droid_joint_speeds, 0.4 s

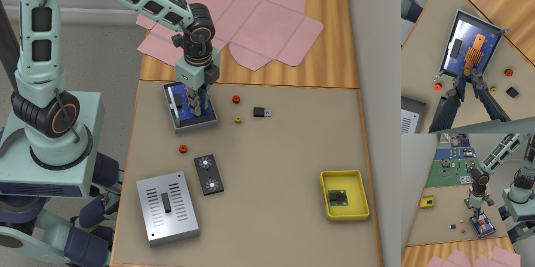R joints -58 8 -37 128 7 46 -129, 354 136 63, 0 0 -100, 58 82 0, 15. Torso joints 238. Base. Camera 417 -712 1176, -4 56 -82, 100 6 -1

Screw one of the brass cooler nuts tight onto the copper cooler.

[-0.16, -0.03, -0.16, 0.05, -0.01, -0.01, 2.08, 1.00, 0.000, 0.000, 0.000, 0.000]
